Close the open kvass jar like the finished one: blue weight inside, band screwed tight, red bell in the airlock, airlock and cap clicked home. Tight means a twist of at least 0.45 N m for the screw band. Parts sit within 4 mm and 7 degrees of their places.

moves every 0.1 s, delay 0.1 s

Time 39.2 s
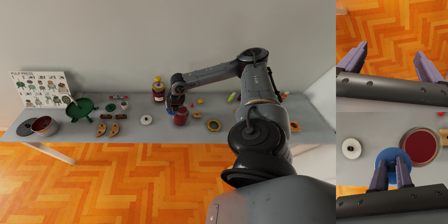C554 R507666378493592539598500518021e578570357 L375683189493599513530489595094e464642172 E432554

hold
R501500501
R506500504
R513500508
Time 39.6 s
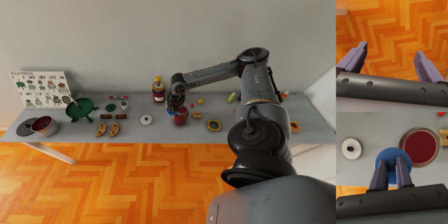C554 R508666378492592539598500518021e579569357 L375683189493599513530490595094e464642172 E432554

R521500513
R526500517
R527500518
R526503517e516488492
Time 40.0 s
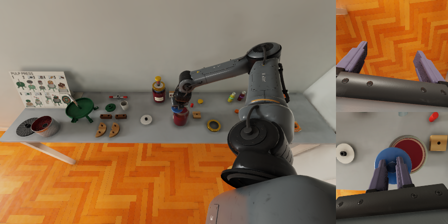C554 R518666385493592539598500518021e587563354 L375683189493599513530489595094e464642172 E432554

R519509512e510496495
R510516506
R504520503
R501521501
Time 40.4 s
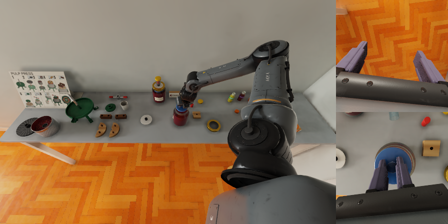C554 R528674391493592539598500517021e592564354 L378684192493599513531489595094e466644174 E432554

R500522500
R500523499
R500518499
R500511500
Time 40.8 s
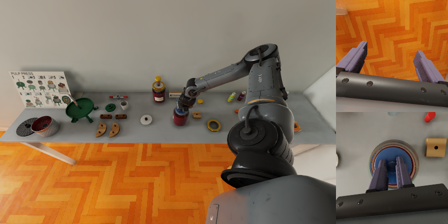C554 R528683391493592539598500518021e589567356 L378684192493599513531490595094e466644174 E432554

R500505500
hold
R500501500
hold
R500501500500500500511
hold
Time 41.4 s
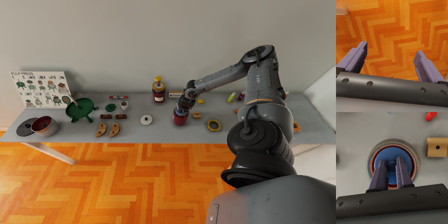C554 R528685391493592540598500517021e588569356 L378684192493599513531489595094e466644174 E432554

hold
hold
R501500500
R501492500
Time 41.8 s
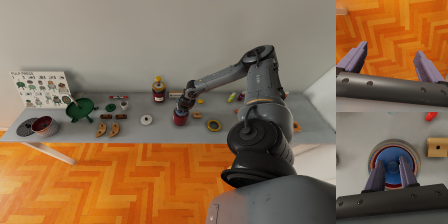C554 R528685391493592540598500517032e588569356 L378684192493599513531489595094e466644174 E432554

R499482500500500500529
R493470500500498500500
R486464499500496500500
R468473499500493500500
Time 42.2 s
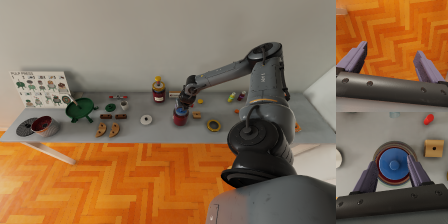C554 R525673390492591539598500520061e591565355 L378684192493599513531489595094e466644174 E432554

R454488498500491500500
R446501497501490500500
R447509496501490500500
R449516496501490501500
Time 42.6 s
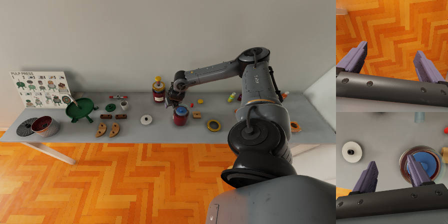C554 R503672389486591538594500535061e580574359 L378684192493599513531490595094e466644174 E432554

R451520496501490501500
R454524496501490500500
R455528497501490500500
R457532497501490501500e465524499
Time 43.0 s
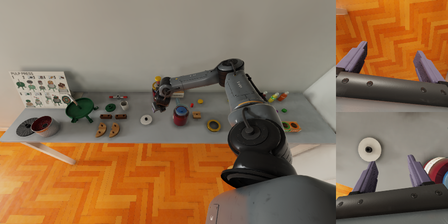C554 R482683388480591537587499549061e564587361 L378684192493599513531490595094e466644174 E432554

R460534496501490501500
R464534498501490501500
R470534499501491501500
R479529501501493501500
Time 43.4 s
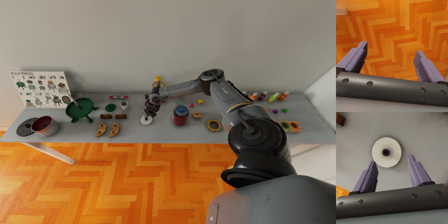C554 R462696385474590534579500562061e546596357 L375683189493599513530490595094e464642172 E432554

R488521502500495501500
R496511502
R500503501500499500500
hold
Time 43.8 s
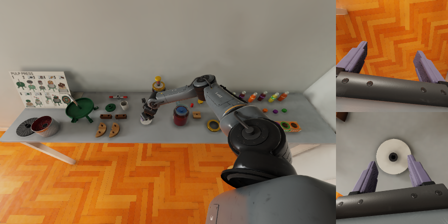C554 R459702385472590533576500565061e543599356 L375683189493599513530490595094e464642172 E432554

hold
R498506503500500500490
R496512506500500500476
R495518507
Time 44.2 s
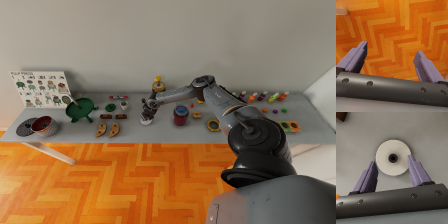C554 R458705386472590533576500565061e541601355 L375683189493599513530489595094e464642172 E432554

R495520508
R495518507
R496514506
R498508503
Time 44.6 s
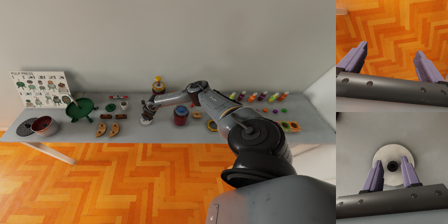C554 R456712390472590533576500565037e535605352 L375683189493599513530490595094e464642172 E432554

R500503501
hold
R500500500500501500477
hold
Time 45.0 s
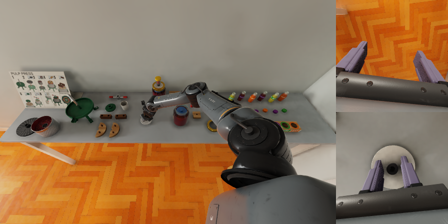C554 R456713390472590533576500565037e535606351 L375683189493599513530489595094e464642172 E432554

hold
hold
hold
hold
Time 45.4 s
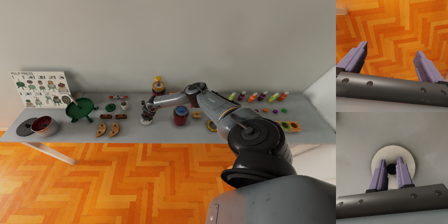C554 R456713390472590533576500565021e535606351 L375683189493599513530489595094e464642172 E432554

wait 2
R501492500501500500490
R503483500501501500500
R513475497500504500500
R524470493499507500500
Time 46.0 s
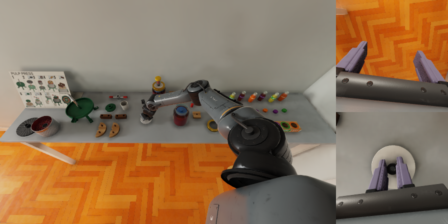C554 R458706389473590535578500563021e540602354 L375683189493599513530489595094e464642172 E432554

R533467491499509500500
R536467489500510500500
R536467488500510500500
R535466488500509500500
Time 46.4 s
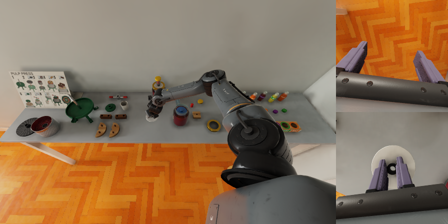C554 R473692384477590538586500551021e555592359 L375683189493599513530489595094e464642172 E432554

R535465489500509499500
R535466488499510499500
R535466487499510500500
R536468486500510500500
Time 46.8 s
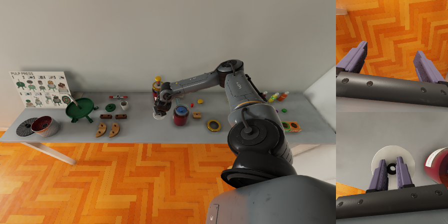C554 R489676379483590541592500538021e568580359 L375683189493599513530489595094e464642172 E432554

R537475486500510499500
R535483487499509499500
R528492494499507500500
R520499501500504500500
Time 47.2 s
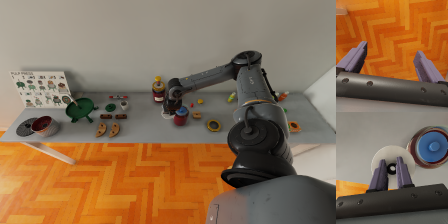C554 R503668374488590542596500526021e577572358 L375683189493599513530489595094e464642172 E432554

R511501502500502500500
R503501501
hold
hold
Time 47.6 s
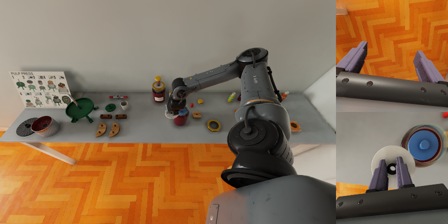C554 R506669375489590542597500525021e579570357 L375683189493599513530489595094e464642172 E432554

R505500504
R511500509
R518500515
R522500518
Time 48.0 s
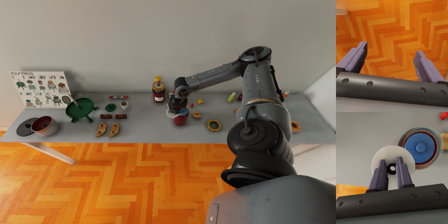C554 R510669379489590542597500525021e582567356 L375683189493599513530489595094e464642172 E432554

R524500519
R524500519e516489493
R522502517
R518504515
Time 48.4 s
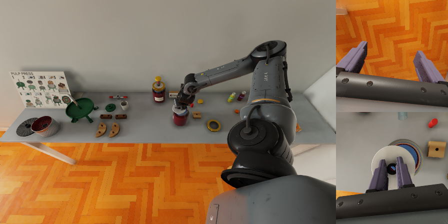C554 R525671389489590542597500524021e593563354 L378684192493599513531489595094e466644174 E432554

R512507509
R504509503
R500510500
R499508500
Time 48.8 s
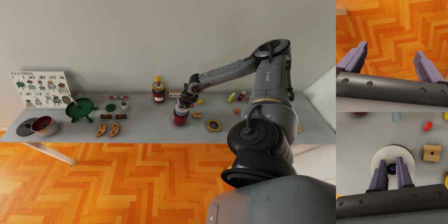C554 R528674391489590542597500524021e593563354 L378684192493599513531489595094e466644174 E432554

R500505500
hold
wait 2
R500501500
R500503500500500500515
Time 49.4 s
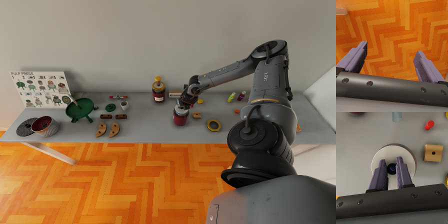C554 R528676391489590542597500524021e592563354 L378684192493599513531489595094e466644174 E432554

hold
hold
hold
R500499500
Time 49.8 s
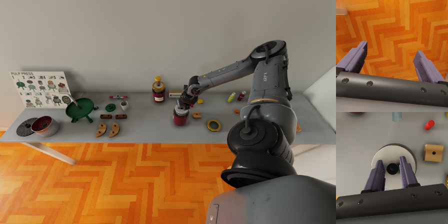C554 R528676391490590542597500524036e592564354 L378684192493599513531490595094e466644174 E432554

R500490500
R502482499500499500494
R513480497497494499500
R524483494495488498500
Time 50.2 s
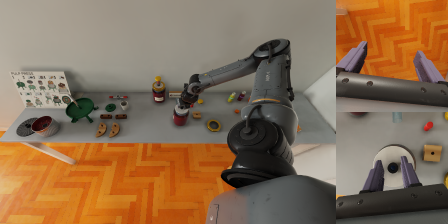C554 R529671391489590542597500526036e596559352 L378684192493599513531489595094e466644174 E432554

R534492491494484497500
R539503490493483497500
R540511490493483497500
R540516490494483497500e509489490
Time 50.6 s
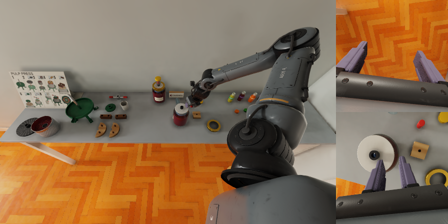C554 R544670387485594530588499548030e603549345 L378684192493599513531489595094e466644174 E432554

R539519490494484496500e506495494
R539520491494484496500
R538522491495483495500
R537523491495483495500
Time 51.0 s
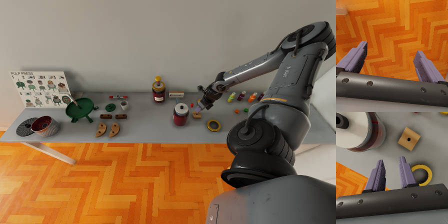C554 R557677381484597517573500569030e600546343 L375683189493599513530489595094e464642172 E432554

R536525491495483495500
R536526492496483494500
R535527492496484494500
R533527492496484494500
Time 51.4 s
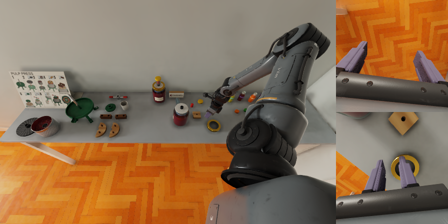C554 R571686378489599508555500584030e597548346 L375683189493599513530489595094e464642172 E432554

R531528493497484494500
R528528494498485494500
R519524495499488495500
R510518498499492496500
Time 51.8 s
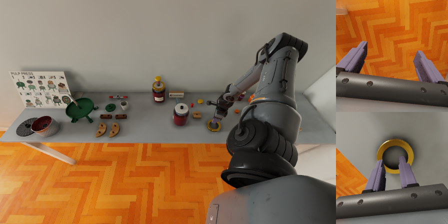C554 R586700374497600501531500595030e591559351 L375683189493599513530490595094e464642172 E432554

R504509499
hold
R500500500
hold
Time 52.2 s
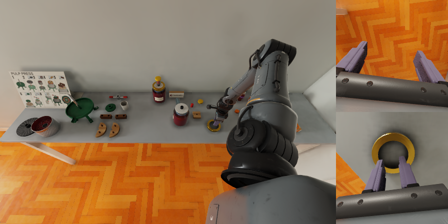C554 R588704374500600500526500597030e590561352 L375683189493599513530490595094e464642172 E432554

R500501500500500500504
R500505501
R500511501500500500508
R500516501
R501520501
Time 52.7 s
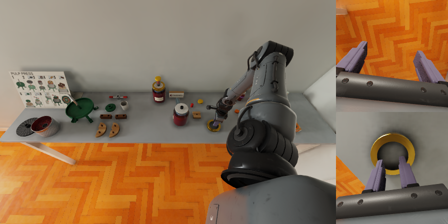C554 R588707374500600500526500597035e588565353 L375683189493599513530489595094e464642172 E432554

R502518501
R501513501
R500507501501498500500
R500502500500497500517
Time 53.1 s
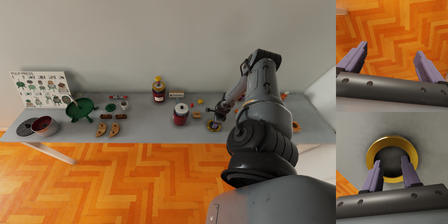C554 R588714375500600500526500597038e585571355 L375683189493599513530490595094e464642172 E432554

R501500500500498500500
R501500501500498500500
R500500500500497500500
R499500500500497500500
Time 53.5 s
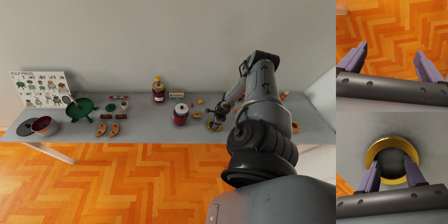C554 R588714375500600500522500598049e585571355 L375683189493599513530489595094e464642172 E432554

R500500500
hold
hold
R500491500
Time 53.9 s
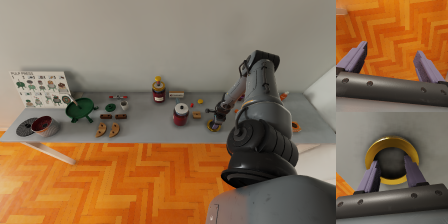C554 R588714375500600500520500598049e585571355 L375683189493599513530489595094e464642172 E432554

R498482500500498500500
R491472502500493500500
R483465503500488500500e514471491
R477461505500486500500e515471489
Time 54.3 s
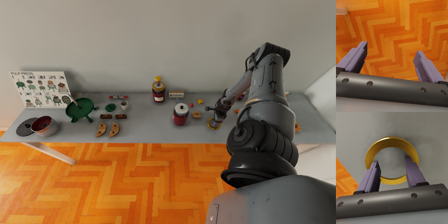C554 R584703376500600500510500600049e590560352 L375683189493599513530489595094e464642172 E432554

R473460506500485500500
R470460506500484500500
R469462506499484500500
R468464506499484500500
